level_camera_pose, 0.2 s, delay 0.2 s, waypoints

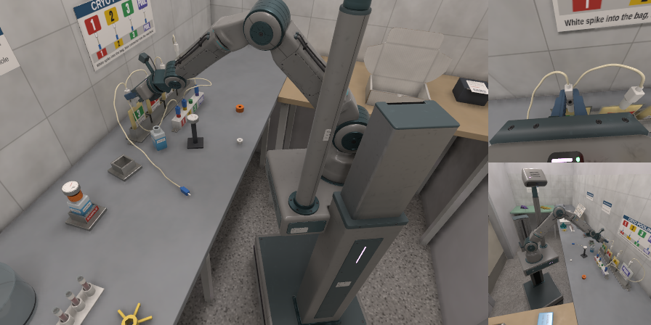R -387 546 917, -83 49 26, 30 0 95, 13. Base. Camera 711, 2 69 73, 100 -3 0
R403637479417549526530500595013 B500500500

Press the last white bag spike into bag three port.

R403633479417550526530500595000 B501500500
